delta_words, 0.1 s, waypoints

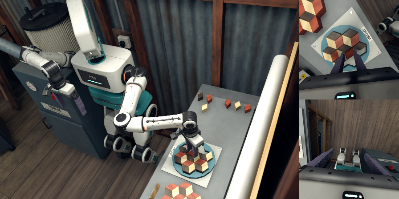R -535 898 864, 0 100 0, -88 0 47, 128. L 28 1146 710, 0 100 0, -52 0 85, 36. Base. Camera 2073, -12 71 69, 99 16 0

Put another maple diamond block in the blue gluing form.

R up 1 L up 4 away 2 tipaway 0 B500500500
